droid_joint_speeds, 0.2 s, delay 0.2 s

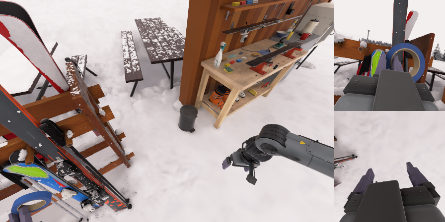R joints 101 52 -117 106 -70 2 143, 460 -306 138, 0 0 -100, 0 -100 0, 94. L joints -34 -10 53 98 -6 51 21, 191 598 141, 74 51 45, 57 -82 0, 21. Torso joints 527. Base. Camera 237 8 777, 65 7 -76, 10 -99 0

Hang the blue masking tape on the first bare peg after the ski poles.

[0.00, 0.00, 0.00, 0.01, 0.00, 0.00, 0.01, 0.00, 0.00, 0.00, 0.00, 0.00, 0.00, 0.00, 0.00, 1.00, 0.000, -0.126, 0.258, 0.07]
